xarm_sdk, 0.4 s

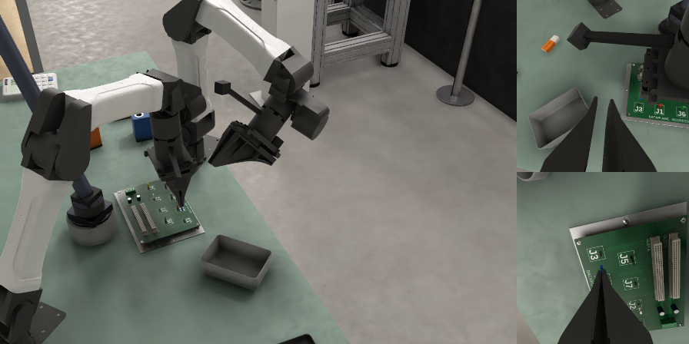R 163 91 68, 2 -2 -100, -64 -77 0, 1. L 234 118 182, -29 -76 -58, -76 55 -34, 12. Camera 720 -691 916, -34 70 -63, 90 44 0
right.set_servo_cartesian([162.9, 90.6, 68.5, -179.9, -1.7, -39.7])
right.set_gripper_position(14)
left.set_servo_cartesian([234.1, 117.9, 182.4, -149.5, -47.3, -149.4])
left.set_gripper_position(141)

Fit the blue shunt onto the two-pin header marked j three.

right.set_servo_cartesian([163.8, 93.7, 47.0, -182.1, -1.2, -39.7])
right.set_gripper_position(0)
left.set_servo_cartesian([239.3, 128.5, 203.7, -143.4, -42.0, -149.3])
